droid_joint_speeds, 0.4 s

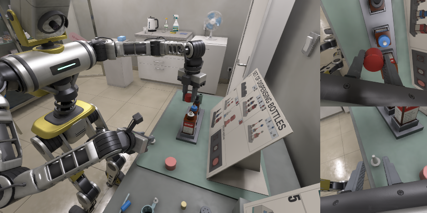R joints 38 24 -40 99 -99 70 -43, 444 20 81, 3 82 -57, 100 -4 0, 36. L joints 89 41 -77 78 -93 102 109, 525 251 160, 0 0 -100, 95 -31 0, 35. Torso joints 438. Camera 700 -344 525, -39 73 -56, 88 47 0

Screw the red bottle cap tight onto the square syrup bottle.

[0.00, 0.00, 0.00, 0.00, 0.00, 0.00, 0.00, 0.67, 0.08, -0.56, 0.00, -0.53, -0.08, 0.01, 1.45, 1.00, 0.000]
